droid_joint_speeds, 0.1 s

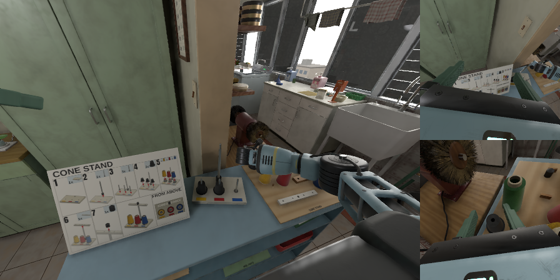R joints 81 42 -91 76 21 -82 -73, 617 -447 86, 47 -69 -56, -83 -56 0, 58. L joints 15 130 28 124 -70 35 31, 436 233 531, 78 -34 -53, -43 -90 -6, 110. Torso joints 500. Base. Head -17 34. Camera 122 -26 603, 79 -24 -56, -29 -96 0

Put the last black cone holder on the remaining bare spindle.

[-0.03, 0.01, 0.00, 0.00, -0.02, 0.03, 0.02, 0.48, 0.01, 0.00, 0.00, 0.01, 0.00, 0.00, 0.01, 0.00, 0.000, 0.000, 0.000, 0.00, 0.00, 0.00]
